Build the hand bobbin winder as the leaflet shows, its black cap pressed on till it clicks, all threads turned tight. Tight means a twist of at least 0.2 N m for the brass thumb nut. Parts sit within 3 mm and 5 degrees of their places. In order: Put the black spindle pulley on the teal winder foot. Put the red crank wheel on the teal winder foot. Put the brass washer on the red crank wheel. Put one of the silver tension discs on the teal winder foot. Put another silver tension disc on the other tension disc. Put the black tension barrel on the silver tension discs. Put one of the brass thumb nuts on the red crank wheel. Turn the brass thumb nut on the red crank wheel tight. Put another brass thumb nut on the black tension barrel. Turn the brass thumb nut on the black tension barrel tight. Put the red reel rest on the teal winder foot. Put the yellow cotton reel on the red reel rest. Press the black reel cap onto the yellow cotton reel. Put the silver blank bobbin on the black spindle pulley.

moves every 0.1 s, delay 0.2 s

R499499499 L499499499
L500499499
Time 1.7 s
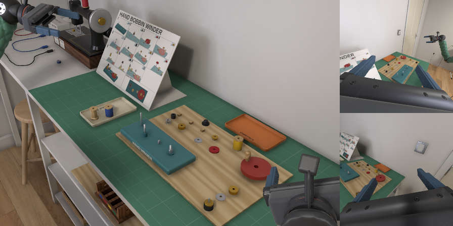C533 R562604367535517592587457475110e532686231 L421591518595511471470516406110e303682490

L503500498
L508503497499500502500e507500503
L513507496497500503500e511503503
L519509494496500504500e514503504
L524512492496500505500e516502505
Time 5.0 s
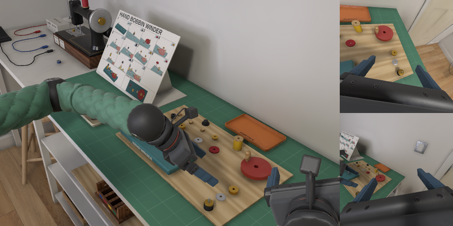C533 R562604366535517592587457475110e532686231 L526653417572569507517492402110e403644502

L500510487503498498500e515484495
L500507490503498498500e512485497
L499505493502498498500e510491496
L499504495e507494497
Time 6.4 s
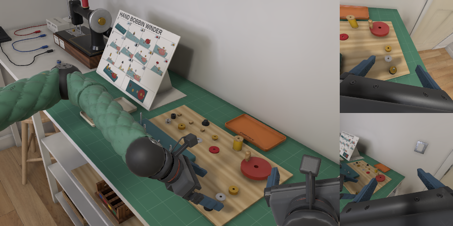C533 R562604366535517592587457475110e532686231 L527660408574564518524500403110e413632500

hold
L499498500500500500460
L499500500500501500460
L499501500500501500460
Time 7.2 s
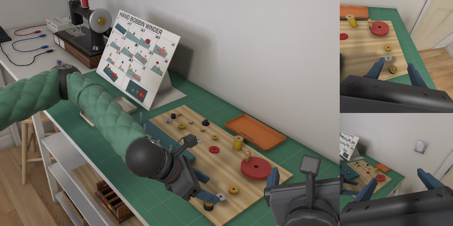C533 R562604366535517592587457475110e532686231 L527661407574565518523500403053e413632500

L499502500
L499503501
L499509501
L499518500
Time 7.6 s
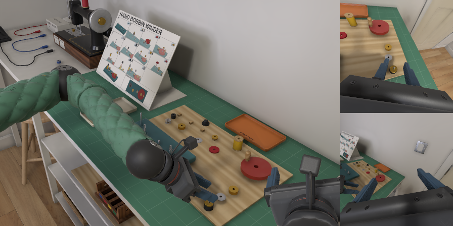C533 R562604366535517592587457475110e532686231 L527663408574565518523500403040e413633500

L499523500e499515498
L498522500
L498513500
L498506499
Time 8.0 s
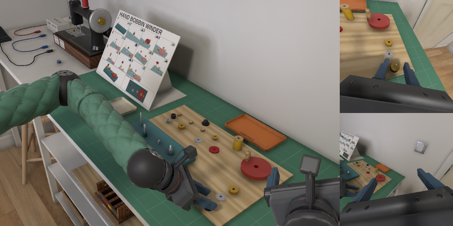C533 R562604366535517592587457475110e532686231 L527671408574565518523500403040e412637499

hold
L499499500
L499498500500500500474
hold
hold
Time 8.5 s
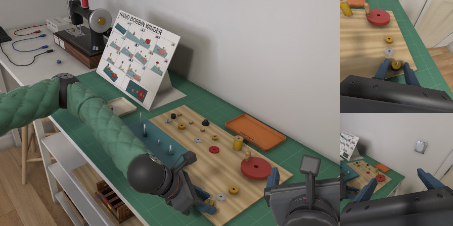C533 R562604366535517592587457475110e532686231 L527674408574565518523500403040e412640499

L499499500
hold
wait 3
L496488505
L493476511500499500500
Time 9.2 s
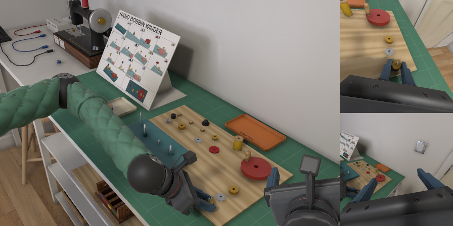C533 R562604366535517592587457475110e532686231 L527674408574565518523500403025e412640499

L488464518500498500500e487477510
L485457524500496500500e482472513
L482458530500496500500e476475513
L479461536500495500500e468479515
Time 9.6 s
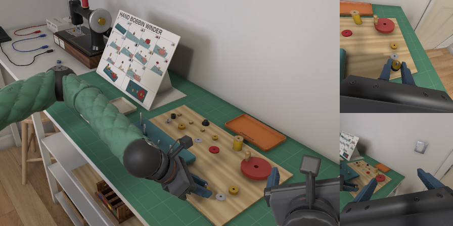C533 R562604366535517592587457475110e532686231 L524663413574565519525500403025e408634502

L476470541500495500500e462484515
L474477544500495500500e457487515
L473488547500495500500e452495514
L472495548500495500500e450500512
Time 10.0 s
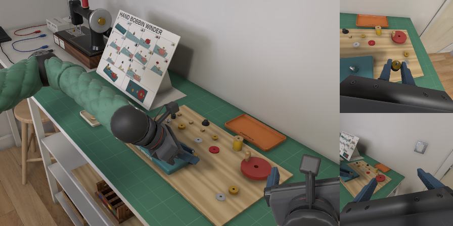C533 R562604366535517592587457475110e532686231 L515649429572565524532500405025e395624509

L471505548500495500500e448506510
L472512547500495500500e450509507
L475516544501495500500e454510505
L477522539501496500500e460511502
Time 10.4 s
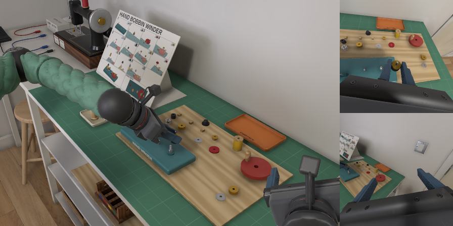C533 R562604366535517592587457475110e532686231 L504649449570565529538500408025e373624514

L481524532500496500500
L485522525
L489517517500498500500
L492512512
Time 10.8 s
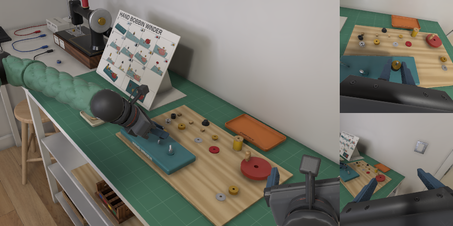C533 R562604366535517592587457475110e532686230 L496658465568565533544500410025e354627516

L495506506
hold
hold
hold
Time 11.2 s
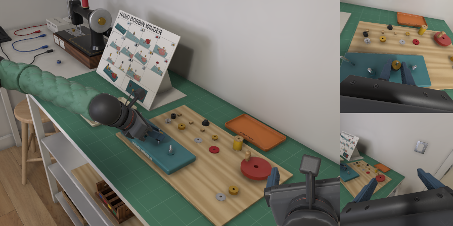C533 R562604366535517592587457475110e532686230 L493663469568565534545500411025e348631516

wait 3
L499500499
L499502499500500499500
L499503499
L499504500
L499504500
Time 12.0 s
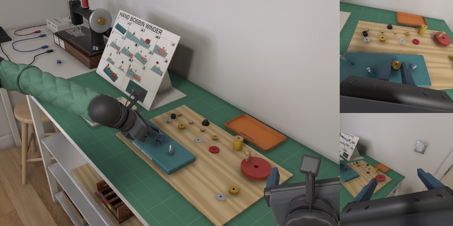C533 R562604366535517592587457475110e532686231 L493664469568565534545500411025e348631516

L499504500
L499498500
hold
hold
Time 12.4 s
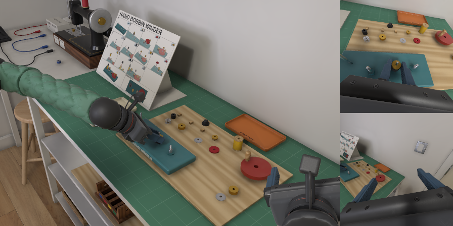C533 R562604366535517592587457475110e532686231 L493666469568564534545500411025e348633515

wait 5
L499498500
hold
hold
L498501500
L498503500
L499504500
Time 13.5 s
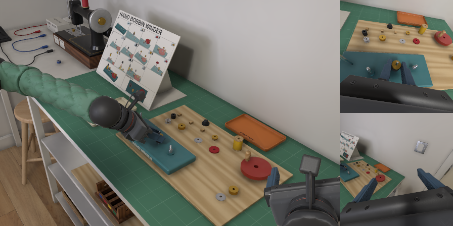C533 R562604366535517592587457475110e532686231 L493665469568564534545500411025e348632515

L499503500
L499503500
L499503500
L499503500
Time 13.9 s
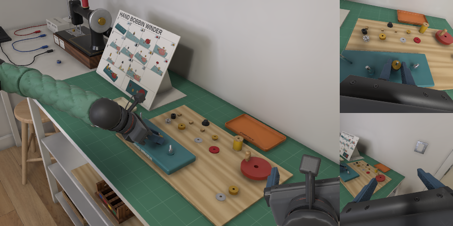C533 R562604366535517592587457475110e532686231 L493667469568564534545500411025e348633515

L499503500
hold
L499499500
hold
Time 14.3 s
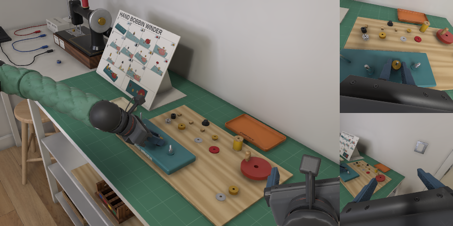C533 R562604366535517592587457475110e532686231 L493668469569564534545500411025e348634515

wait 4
L499499500500500500513
hold
hold
hold
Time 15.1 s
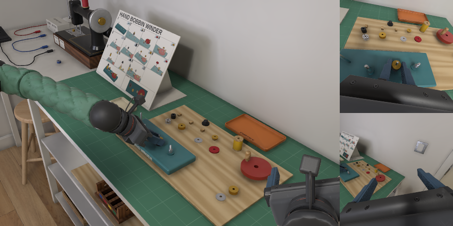C533 R562604366535517592587457475110e532686231 L493668469568564534545500411026e348634515

hold
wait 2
L501487499500502501500
L505475497499504502500
L517467493497511506500
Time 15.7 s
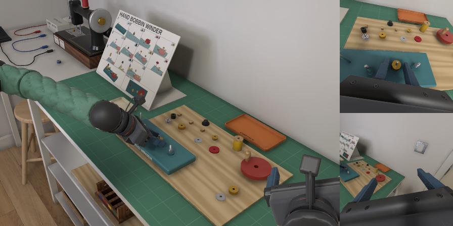C533 R562604366535517592587457475110e532686231 L493668469568565534545500411038e348634515

L529470488496519510511e529471502
L539477485496525513500
L542487483497528515524
L543493483498529515500
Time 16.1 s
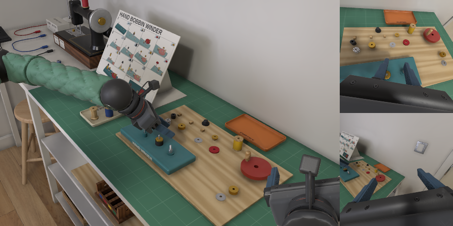C533 R562604366535517592587457475110e532686230 L502656465566573518526501403049e354625516

L541496483500529515515
L538498485502528515500
L538498484503529515515
L538499484505529515500
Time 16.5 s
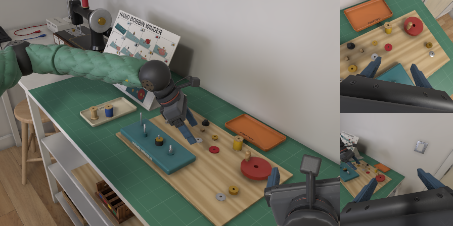C533 R562604367535517592587457475110e533686231 L520654458550586493485501401080e375618514

L538500484507529514515
L539500484508528513500
L539501485509528512500
L540504484511527510500e568488461
